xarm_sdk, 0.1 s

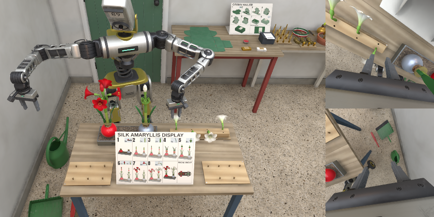R 191 -584 269, 0 0 -100, -45 -89 0, 64. L 410 201 189, 6 -1 -100, -1 -100 1, 32. Base. Camera 1397 -250 1254, -68 25 -68, 32 95 3
right.set_servo_cartesian([190.8, -584.5, 269.5, -179.9, -0.1, -26.8])
right.set_gripper_position(494)
left.set_servo_cartesian([409.7, 201.5, 188.6, 179.4, -3.4, -0.8])
left.set_gripper_position(244)
base.move(0.0, 0.0, 0.0)

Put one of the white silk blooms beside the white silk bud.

left.set_servo_cartesian([390.7, 216.7, 143.6, 179.8, -3.8, -11.8])
